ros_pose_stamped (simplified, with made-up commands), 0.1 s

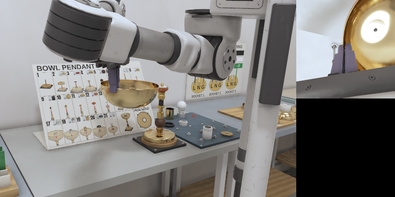R 515 -68 243, -1 -12 -99, -16 -98 12, 2. Base. Camera 179 738 425, 27 -93 -23, -96 -28 4
pose: {position: {x: 0.5155, y: -0.0678, z: 0.2428}, orientation: {x: 0.995, y: -0.082, z: 0.002, w: 0.059}}
gripper: {position: 0.0016}
base: {forward: 0.0000, left: 0.0000, turn_left: 0.000}

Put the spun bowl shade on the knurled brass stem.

pose: {position: {x: 0.5050, y: -0.0913, z: 0.2817}, orientation: {x: 0.994, y: -0.082, z: 0.002, w: 0.067}}
gripper: {position: 0.0000}
